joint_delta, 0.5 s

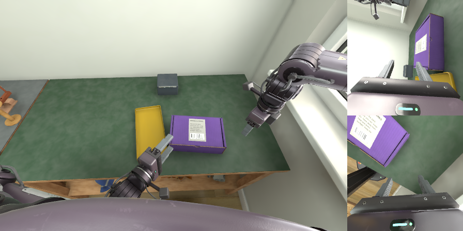R joints 111 53 -119 109 -75 8 97, 454 -259 175, 0 0 -100, 73 -69 0, 70. L joints 24 54 -108 133 68 -13 -69, 351 45 175, 87 -48 -16, -18 -1 -98, 60. Torso joints 787. Base. Head 6 54. Camera 127 7 668, 58 6 -81, 10 -100 0

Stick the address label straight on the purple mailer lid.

done
